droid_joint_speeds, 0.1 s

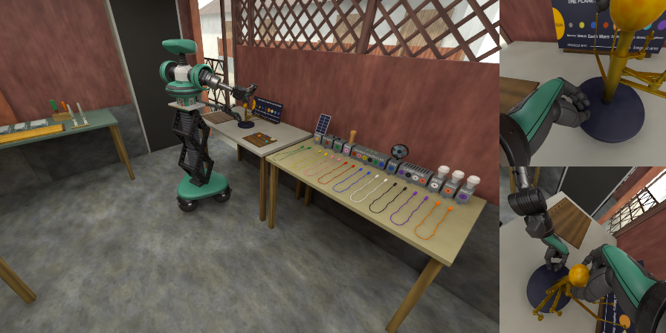R joints 46 56 -50 85 99 -69 -60, 481 -257 1012, -1 0 -100, 27 96 0, 32, tips 15 14 124, 15 78 125, 6 43 74, -10 41 65, -21 39 59. L joints 28 -8 -66 59 -18 -46 106, 453 -198 841, 13 -52 -85, -97 -26 0, 6, tips 15 -36 124, 24 -57 125, 6 -57 125, -10 -41 66, -22 -39 60. Torso joints 412. Base. Camera -1255 -1616 1659, 68 51 -53, 60 -80 -1

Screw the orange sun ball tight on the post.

[0.00, -0.01, 0.00, -0.01, 0.00, -0.01, -0.05, 0.68, 0.000, 0.000, 0.000, 0.000, 0.000, 0.000, 0.000, 0.000, 0.000, 0.000, 0.000, 0.000, 0.000, 0.000, 0.000, 0.00, 0.00, 0.00, -0.01, 0.00, 0.00, 0.00, 0.85, 0.000, 0.000, 0.000, 0.000, 0.000, 0.000, 0.000, 0.000, 0.000, 0.000, 0.000, 0.000, 0.000, 0.000, 0.000, 0.000, 0.000, 0.000, 0.00]
